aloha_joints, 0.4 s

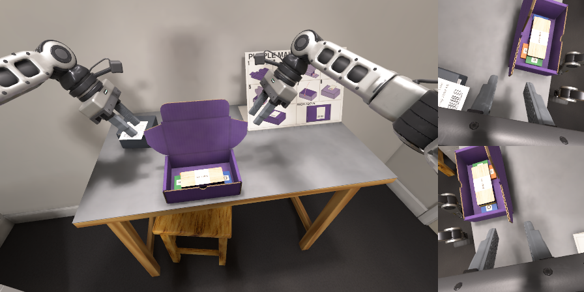R joints 77 33 -67 56 101 -87 -69, 578 -190 968, -1 50 -86, 100 -1 -2, 40. L joints 85 32 -84 57 113 -78 -67, 578 156 969, -1 -50 -87, -100 0 2, 40. Torso joints 421. Base. Camera 121 -12 1299, 72 -11 -69, -15 -99 0
[1.478, 0.559, -1.474, 0.999, 1.966, -1.369, -1.177, 0.37, 1.339, 0.582, -1.169, 0.972, 1.756, -1.517, -1.210, 0.36, 0.421, 0.000, 0.000, 0.000]

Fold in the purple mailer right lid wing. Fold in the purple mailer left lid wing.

[1.406, 0.478, -1.471, 0.920, 1.942, -1.323, -1.209, 0.37, 1.275, 0.533, -1.180, 0.959, 1.721, -1.446, -1.191, 0.36, 0.421, 0.000, 0.000, 0.000]
